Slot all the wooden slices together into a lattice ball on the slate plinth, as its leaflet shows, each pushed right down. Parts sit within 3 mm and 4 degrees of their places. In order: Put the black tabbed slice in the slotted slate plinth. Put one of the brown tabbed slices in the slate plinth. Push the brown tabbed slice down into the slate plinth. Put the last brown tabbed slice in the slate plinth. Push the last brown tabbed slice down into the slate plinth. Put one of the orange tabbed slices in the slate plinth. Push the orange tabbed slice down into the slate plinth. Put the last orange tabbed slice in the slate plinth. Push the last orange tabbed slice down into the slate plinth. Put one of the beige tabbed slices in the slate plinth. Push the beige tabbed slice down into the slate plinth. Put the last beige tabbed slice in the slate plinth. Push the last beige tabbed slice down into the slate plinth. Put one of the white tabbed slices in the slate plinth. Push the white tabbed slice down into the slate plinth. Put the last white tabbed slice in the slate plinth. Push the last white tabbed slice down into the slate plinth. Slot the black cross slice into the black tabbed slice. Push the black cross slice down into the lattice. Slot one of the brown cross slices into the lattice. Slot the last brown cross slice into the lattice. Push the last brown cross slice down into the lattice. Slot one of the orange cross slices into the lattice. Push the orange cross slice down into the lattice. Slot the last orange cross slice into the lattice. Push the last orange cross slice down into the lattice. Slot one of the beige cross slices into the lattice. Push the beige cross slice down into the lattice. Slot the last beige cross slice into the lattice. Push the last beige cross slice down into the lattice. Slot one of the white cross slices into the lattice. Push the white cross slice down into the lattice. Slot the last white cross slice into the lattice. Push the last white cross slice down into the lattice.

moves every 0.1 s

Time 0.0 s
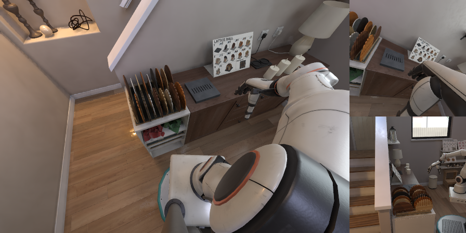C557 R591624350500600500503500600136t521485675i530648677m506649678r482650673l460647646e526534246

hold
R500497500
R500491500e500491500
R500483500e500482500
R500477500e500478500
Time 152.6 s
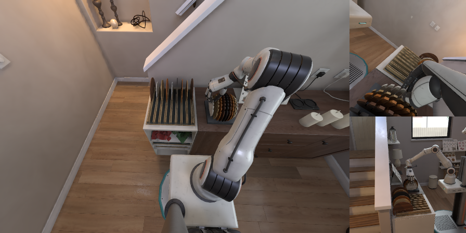C557 R571666392503600501400503503006t521553677i534580678m509580678r485561580l469560572e566551313

Ri500500499
Ri500499500
Rt500499499
R500496498r501500500l499500500
R500491498
R500487499t500499500
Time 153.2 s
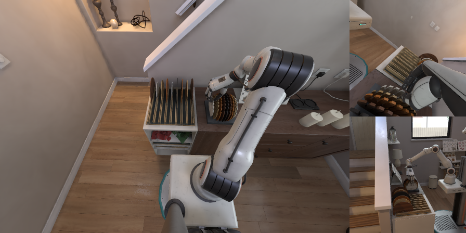C557 R571663392503600501400503503008t521551676i534580678m509581678r486561580l468560572e565550313

R500485499499500501500r500499501l501499501
R499490499499500503500i500501500r499498505l502498505
R498498499499500506500l501499505
R498504499500500506500r500496506l501499505
R499506500500500504500r500498508
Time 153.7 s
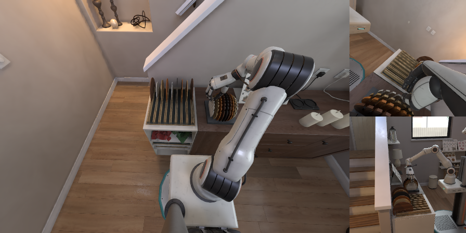C557 R570661392496600500400496503009t521551676i534581678m509581678r486557586l469558578e567551313

R499505499l502497505
R500505499500500500500r500501505l501498504
R500503499r500500503l501498504
Rr500500502l500500502
Rt501499501l500500502
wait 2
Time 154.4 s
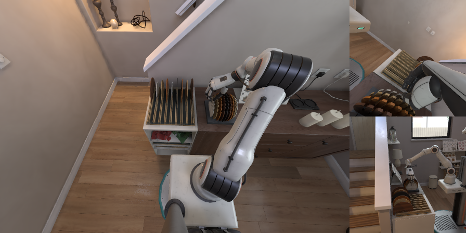C557 R570663392496600500400496503007t522553676i534581678m509581678r486557594l469555584e567552314

R500483498t500495501i500502500m500502499
R499465499t499494501
R495456502t500497500i500502500
R489461507t500500499
R477477517t500501499
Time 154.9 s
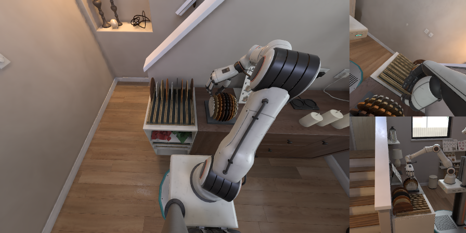C557 R568647394496600501400496503013t521548677i534583678m509583677r486557594l469555584e564548310

R464493525t500501500
R458501530
R458502530
R458502530
R458502529
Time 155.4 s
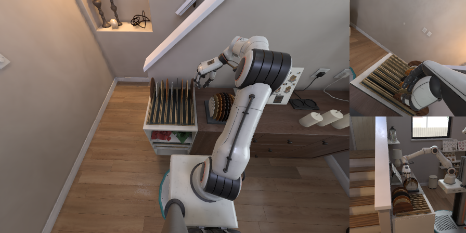C557 R547646409496600499400496503013t521549676i534583678m509583677r486557594l469555584e558553319

R458502530
R457502530
R458502530
R458502530
R460504529
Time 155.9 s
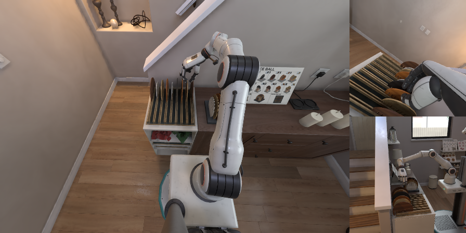C557 R525648425496600498400496503013t522549676i534583678m509583677r486557594l469555584e550563330

R462507528
R465511526
R469512522
R482508513
R494502504
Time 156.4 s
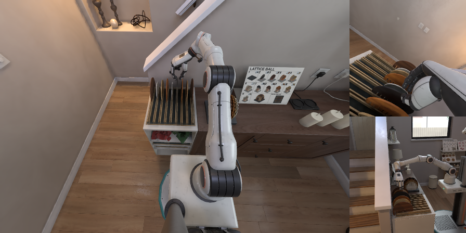C557 R508653438496600499400496503013t522549676i534583678m509583677r486557594l469555585e543578340

hold
R501498499
hold
hold
R501505501
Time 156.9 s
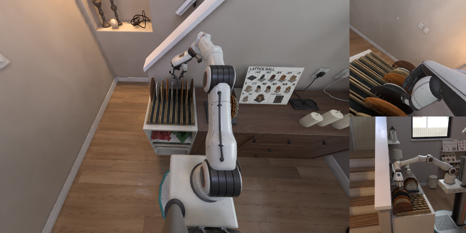C557 R508653438496600500400496504013t522549676i534583678m509583677r486557594l469555585e543577340

R501511502
R501515501
R501514500
R501514499
R500513499
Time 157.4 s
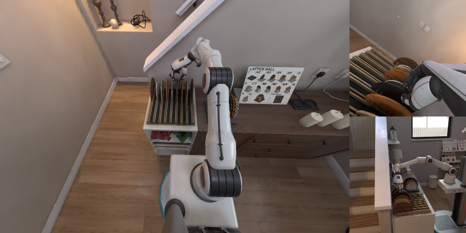C557 R508661439496600500400496504013t522549676i534583678m509583677r486557594l469555585e544580342

R500507499
hold
hold
R501499498
hold
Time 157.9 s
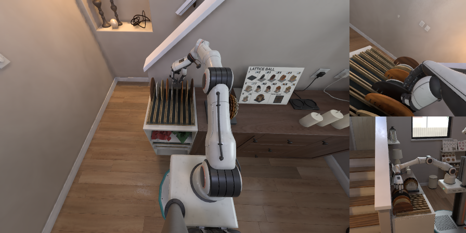C557 R508663439496600500400496504013t522549676i534583678m509583677r486557594l469555585e543580342

R501499499t500505500i500496500m500496500
hold
Ri500495500m500496500
Rt500504500i500495500m500496500
Rt500504500i500495500m500496500
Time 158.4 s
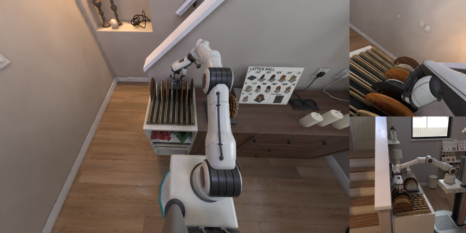C557 R508663439496600500400496504003t522554677i534578678m509578678r486557594l469555585e544580342

Rt500499500i499500500m500495500
Rt500505498i499498499m499499499r500500499l501500499
Rt501511496i499496498m499497498r500500496l501501497
Rt501516495i499494498m499496497l501501496
Rt501514495r500500496l501501496
R500494499t501513496i499493498r500500496l501501496
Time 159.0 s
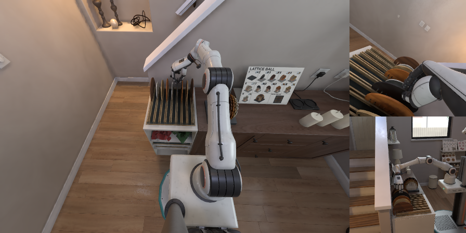C557 R508663439496600500400496504000t521556676i533577678m509577678r486557590l470556580e544580342

R500485499m500494497r500500496
R501474497r500501496l500501497
R501468495r500501496l500501497
R500462490
R500456483r499501496l500501497
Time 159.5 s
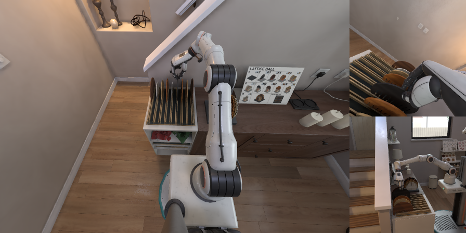C557 R508649437496600501400496504000t522555676i534576678m509577677r486558584l470558575e543574338

R499451478
R500449477
R501450478r500502498l500501498
R503450477499501500500
R511457477498505500500
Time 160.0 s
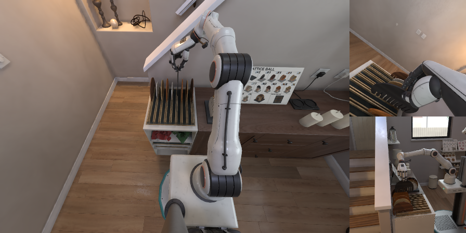C557 R508623426496600501400495504000t522555676i534576678m509577677r486559580l469559572e544557325

R523468477498511500500m499495498r499502499
R533480479499516500500
R536490483499518500500
R536497486499518500500
R537499486500518500500
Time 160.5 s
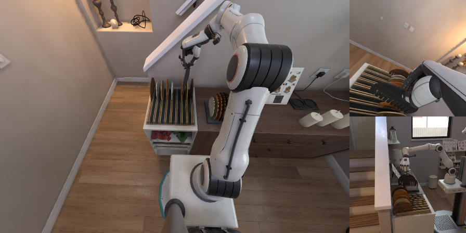C557 R524613416495600501406495533000t521555676i534576678m508578678r485561579l469560572e548543308

R538498485500518499500
R536498486500518499500
R537499486500519499500
R537499486500518499500
R536498486500517499500
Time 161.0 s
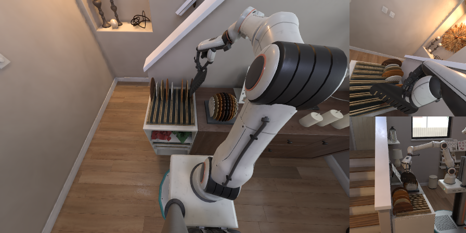C557 R544613409496600503423495564000t521556676i534576678m508578678r485561579l469560572e550536292

R536499486500518499500
R536498486500519499500
R536498486500518499500t502513496i498493497m500494497
R536499486500518499500
R537499486500518499500
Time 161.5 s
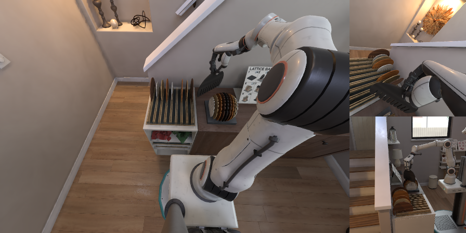C557 R565614402497600504451495587000t521555676i534576678m509578678r485561579l469560572e550533280

R535498486500518499500
R535498486499518499500
R536499486499518499500
R537499487500518498500
R536499487500518498500
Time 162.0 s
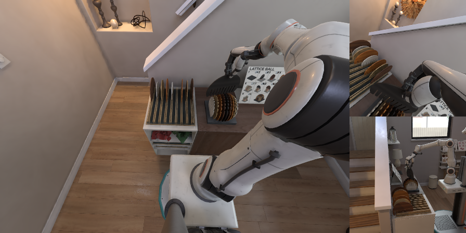C557 R584613395498600505483495598000t521555676i534576678m509578678r485561579l469560572e548532272

R536499486499518499500
R528499489499514499500
R513499495500507498500
hold
R499499500
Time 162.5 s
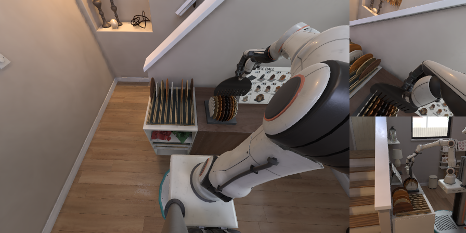C557 R596613391500600505503495600000t521555676i534576678m509577678r485561579l469560572e547531270

hold
R499502500500501500500
R496507500500503500500
R496511499500503499500
R498513499
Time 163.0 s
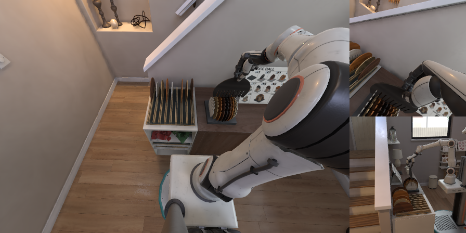C557 R595616392501600505506495600000t521555676i534576678m509577678r485561579l469560572e546531269

R500515499
R500515500
R500515499
R500515499
R500515499
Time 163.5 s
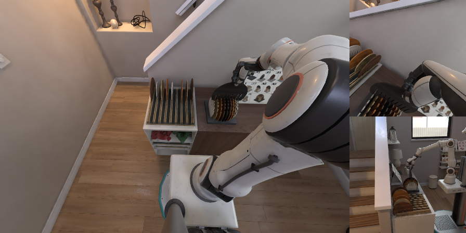C557 R595624392501600504506495600000t521555676i534576678m509577678r485561579l469560572e548532271

R500514500
R500511499
hold
R500500499
hold
